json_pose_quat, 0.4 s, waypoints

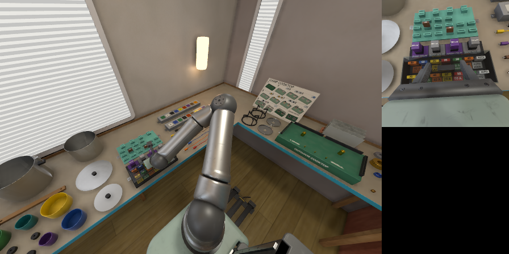R 477 -2 104, 67 0 -74, 0 -100 0, 73. Base. Camera -4 97 773, 56 -47 -68, -65 -76 0
{"arm": {"position": [0.477, -0.002, 0.104], "rotation": [0.001, 0.933, -0.001, 0.360], "gripper": 0.073}, "base": [0.000, 0.000, 0.000]}

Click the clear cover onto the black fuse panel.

{"arm": {"position": [0.500, -0.002, 0.175]}}
